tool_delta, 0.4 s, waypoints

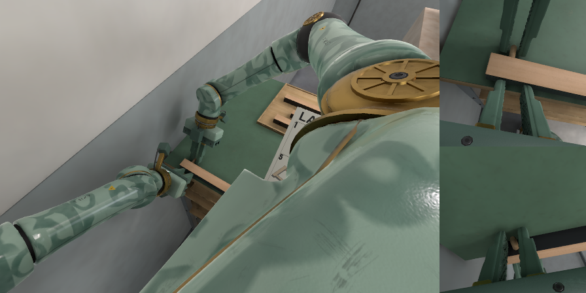R -76 588 376, -27 87 -42, 84 0 -54, 14. L -105 586 314, 36 75 55, 84 -1 -54, 20. Base. Head -52 54. Camera 604, 0 81 58, 100 0 0

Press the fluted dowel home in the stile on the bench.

R510500495500501500500 L500500500501500499500 B500500500
